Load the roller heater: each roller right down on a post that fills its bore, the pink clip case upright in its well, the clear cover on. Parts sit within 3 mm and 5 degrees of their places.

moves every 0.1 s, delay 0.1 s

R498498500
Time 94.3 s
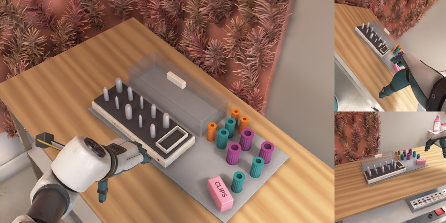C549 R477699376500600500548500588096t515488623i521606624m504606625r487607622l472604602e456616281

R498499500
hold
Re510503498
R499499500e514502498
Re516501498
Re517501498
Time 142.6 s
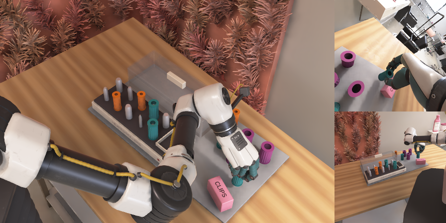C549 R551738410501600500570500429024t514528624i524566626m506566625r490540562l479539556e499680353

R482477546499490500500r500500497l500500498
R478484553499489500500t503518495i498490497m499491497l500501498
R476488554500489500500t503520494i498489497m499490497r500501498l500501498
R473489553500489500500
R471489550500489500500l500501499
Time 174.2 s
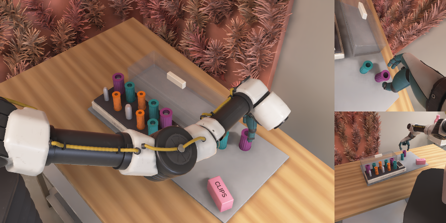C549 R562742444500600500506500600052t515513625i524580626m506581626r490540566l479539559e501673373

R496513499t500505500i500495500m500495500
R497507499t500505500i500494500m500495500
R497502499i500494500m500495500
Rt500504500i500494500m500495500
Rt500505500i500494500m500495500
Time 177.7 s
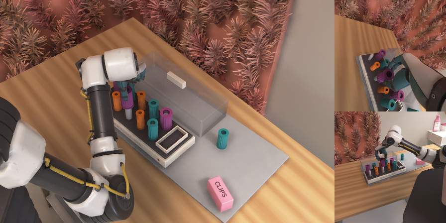C549 R474723463500600500505500600029t515521624i524566626m506564625r490542556l478542551e470706366

hold
R498500502
R498502504501500501500
R499506503
R500509501
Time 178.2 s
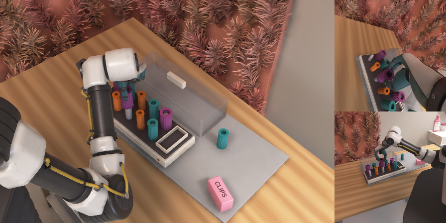C549 R474724464499600500505500600029t515521624i524566626m506564625r490542556l478542551e469706366

R499513499
R499517499
R499521499
R499522499
R499517499
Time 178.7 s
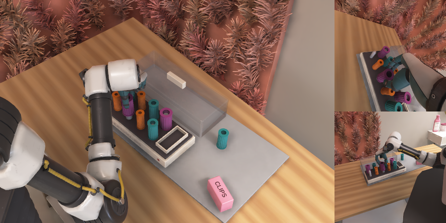C549 R474733464499600500505500600029t515521624i524566626m506564625r490542556l478542551e467708364

R499512499
R499506499
hold
R499499500
hold
Rt502517497i499491498m499493498r500501500
Rt501506499i500497499m500498499
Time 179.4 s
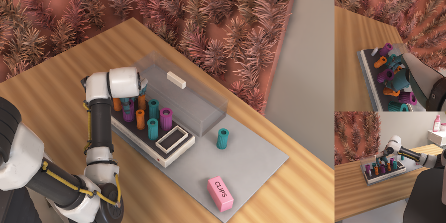C549 R474738464499600501505499600029t514521624i524566626m506564625r490542556l478542551e465709363

R499498500t500499500i500501500m500501500r500499500
R499497500t500497500i500503500m500503500r500499500
R499495500t500495500i499505500m500505500
R499486500t500492499i500512499m500514499r500500503l500498504
R502477499500498500500t501496500i500509500m500511500r500499504l500499503
R511478496500496500500t501501500i500505500m500506500r500499507l501498506
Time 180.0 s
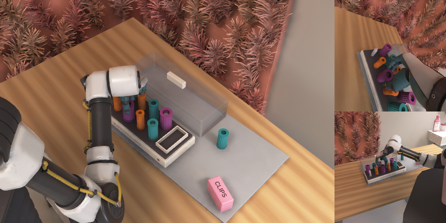C549 R474736464499600501505499600042t514515624i523573625m506571625r490542557l478541552e466709363

R523485493500494499500l501499504
R535494489500493500500r500500504l500500503
R545500487500491500500r500500502l500500502
R549503485500490500500r500500502
R549503485500490500500
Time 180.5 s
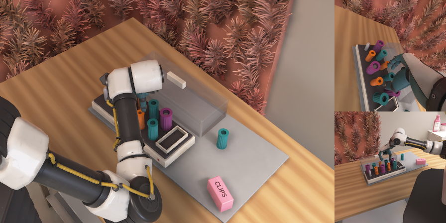C549 R489731460500600500494500600047t515516624i523578626m506578625r490541565l478540558e488694357

R549503485500490500500l501500501
R550503486500490500500
R550503486500491500500
R550503486500491500500
R551502485500490500500
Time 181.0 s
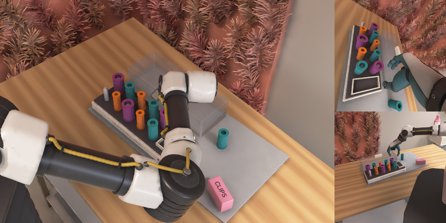C549 R515733453500600500476500597047t515516624i523578626m506577625r490541566l479539560e505670353

R549503485500490500500
R544505486500490500500
R537509488500491500500
R524514492500492499500
R511518496500494499500
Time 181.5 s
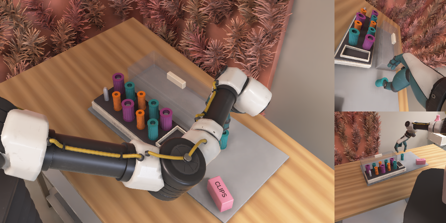C549 R541736446499600500460499592047t515516624i523578626m506577625r490541566l479539560e504671364

R502513498
hold
hold
hold
hold
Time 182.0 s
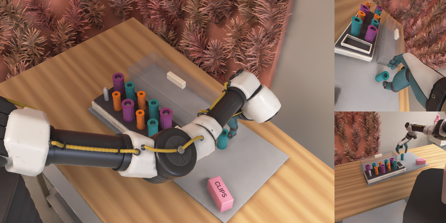C549 R544742445500600500455499589047t515516624i523578626m506577625r490541566l479539560e501674372

hold
R498497498
hold
R498497498
hold
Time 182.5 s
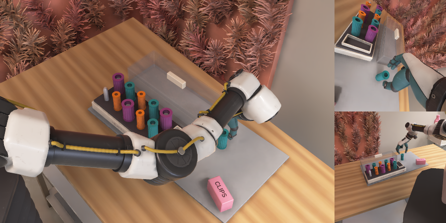C549 R544742445500600500455500589047t515516624i523578626m506577625r490541566l479539560e501674371

hold
R498506499t500505500i500495500m500495500
R498514499
R497514500t500505500i500495500m500495500
R497508500t500504500i500495500m500495500
R497503499t500504500i500495500m500495500
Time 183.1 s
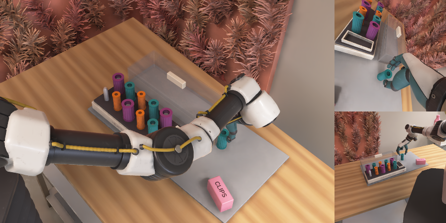C549 R544747445500600500455499590037t515521624i523573626m506573625r490541566l479539560e499676375

R498499498t500504500i500495500m500495500
Rt500504500i500495500m500495500
Rt500504500i500495500m500495500
Rt499500500i500499500m500494500
R498498499499500500500t500505499i500497499m500498499
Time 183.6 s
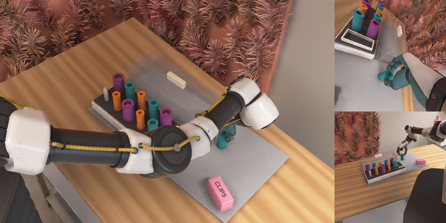C549 R544748445500600500455500589026t515525625i524566626m506565626r490541566l479539560e499676376

Rt501514496i499494498m500496497r500500498l500500498
R497496499t501517496i499493498m500495497r500500497
R498483499t501515496l501500497
R497469500t501515496i499492498m500493498r500500497
R493457503501501500500r500500497l501500498
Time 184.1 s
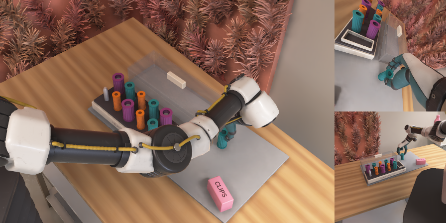C549 R544746445500600499455500589024t515527624i524566625m506565625r490541563l479539557e499675375

R486452508501502500500t501515496l500500498
R477454515500503500500i499491498m499492497r500500497l500500498
R468461522t501517496l500500498
R463471527500502500500t501517495r500501497l500501498
R460480529500503500500i498491497m500492497l500501498
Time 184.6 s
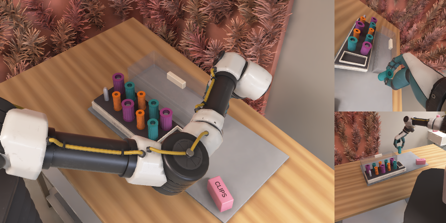C549 R536725451500600500458500591023t515527624i524565626m506564625r490540559l479539554e506667363

R455488530t501518495i498490497r500501498
R453492530500502501500l500501499
R451495529501503500500m500491497r500501499l500501499
R450496526501503500500t502519495
R447497523500502500500t502519494m500491496r499501499l500501499
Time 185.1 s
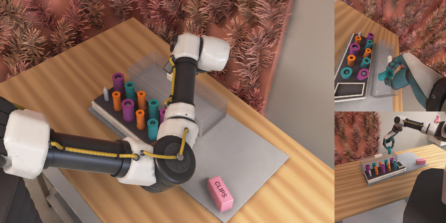C549 R516719465500600499462500592023t515527624i524565626m506564625r490541557l478541552e499678369

R447496520500502500500t502520494i499489497r499501499
R446496518500502500500
R445497515500502500500
R445497513500503500500
R444499510
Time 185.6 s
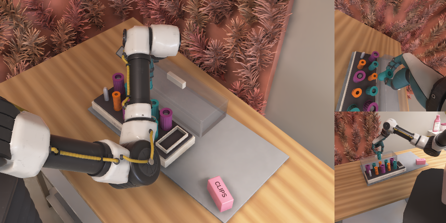C549 R486718477500600500466500594023t516527624i525565626m506564625r490543556l478542551e481694380

R444501509500502500500
R446505507500502499500
R457509505500502499500
R471512503
R486509501500501500500
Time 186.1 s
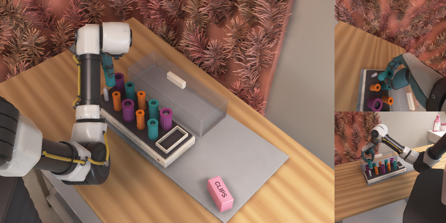C549 R459720481500600500470500596023t516527624i525565626m506564625r490543556l478542551e454706388

hold
hold
hold
R498504498
R498510498
